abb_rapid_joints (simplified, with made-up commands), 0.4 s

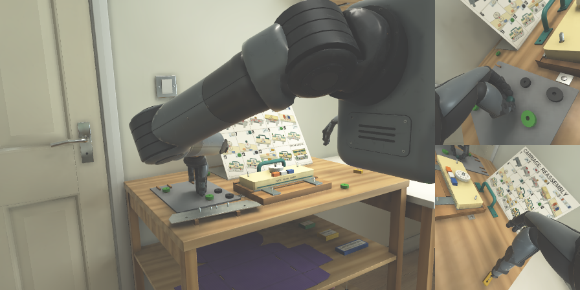R joints 55 87 -65 88 112 -42 -28, 616 -435 122, 0 0 -100, 85 53 0, 96, tips 16 -9 123, 29 103 124, 6 103 125, -18 103 121. L joints 52 42 -64 82 48 -46 32, 690 112 23, 0 0 -100, -91 42 0, 11, tips 17 -30 123, 25 -59 124, 6 -56 125, -13 -40 64. Torso joints 677. Base. Camera -252 546 356, 87 -46 -18, -47 -88 -4
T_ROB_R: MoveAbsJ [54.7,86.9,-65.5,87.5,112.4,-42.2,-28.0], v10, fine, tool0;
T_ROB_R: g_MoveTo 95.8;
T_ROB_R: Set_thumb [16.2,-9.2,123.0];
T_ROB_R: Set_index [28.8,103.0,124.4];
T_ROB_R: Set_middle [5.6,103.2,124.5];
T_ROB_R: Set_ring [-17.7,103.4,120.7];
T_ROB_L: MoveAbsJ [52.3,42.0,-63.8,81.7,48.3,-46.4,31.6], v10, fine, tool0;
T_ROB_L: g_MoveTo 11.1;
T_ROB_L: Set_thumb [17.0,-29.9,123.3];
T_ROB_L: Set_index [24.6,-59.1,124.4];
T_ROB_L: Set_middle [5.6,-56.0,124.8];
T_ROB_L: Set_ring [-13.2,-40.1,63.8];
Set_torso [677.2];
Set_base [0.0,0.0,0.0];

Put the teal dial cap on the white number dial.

T_ROB_R: g_MoveTo 95.0;
T_ROB_R: Set_thumb [16.4,-9.1,123.1];
T_ROB_R: Set_index [28.6,102.9,124.4];
T_ROB_R: Set_middle [5.6,103.3,124.5];
T_ROB_R: Set_ring [-17.4,104.0,120.6];
T_ROB_L: MoveAbsJ [52.4,42.2,-63.6,82.1,48.4,-46.7,31.6], v10, fine, tool0;
T_ROB_L: g_MoveTo 0.0;
T_ROB_L: Set_thumb [17.0,-35.8,122.3];
T_ROB_L: Set_index [24.6,-56.1,123.4];
T_ROB_L: Set_middle [5.6,-52.9,123.0];
T_ROB_L: Set_ring [-13.2,-41.2,59.7];
Set_base [0.1,0.0,0.0];
